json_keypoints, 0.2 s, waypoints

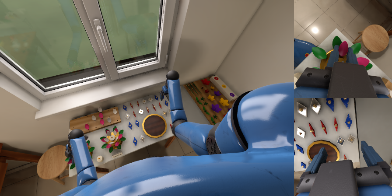R 524 -341 964, 0 0 -100, 0 -100 0, 94. L 334 414 848, -35 49 -80, 82 58 -1, 24. Base. Camera 97 -23 1705, 52 -18 -83, -33 -94 0
{"right": {"points": [523.7, -340.7, 1083.8, 523.6, -283.8, 963.8, 523.6, -397.8, 963.8]}, "left": {"points": [376.4, 355.6, 943.7, 352.5, 426.6, 847.4, 316.4, 401.1, 847.7]}, "base": [0.0, 0.0, 0.000]}

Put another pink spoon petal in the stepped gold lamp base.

{"right": {"points": [523.6, -340.8, 1083.7, 523.5, -283.9, 963.7, 523.5, -397.9, 963.8]}, "left": {"points": [376.4, 355.5, 938.2, 351.9, 426.1, 841.8, 317.1, 401.5, 842.1]}, "base": [-0.1, 0.1, 0.001]}
